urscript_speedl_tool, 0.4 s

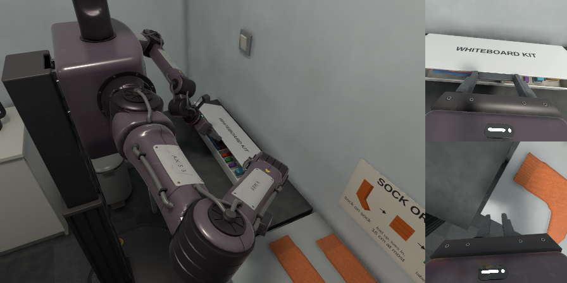R 116 730 433, 0 100 0, 87 0 -49, 24. L 23 715 896, 61 74 28, 43 0 -90, 80. Base. Camera 847, 2 65 76, 100 -3 0

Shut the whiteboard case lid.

speedl(in_tool([0.000, 0.001, 0.000, 0.00, 0.00, 0.00]), a=5) # right
rq_move(199) # right
speedl(in_tool([-0.103, -0.002, 0.067, 0.00, -0.16, 0.00]), a=5) # left
rq_move(81) # left
set_base([0.000, 0.000, 0.000])
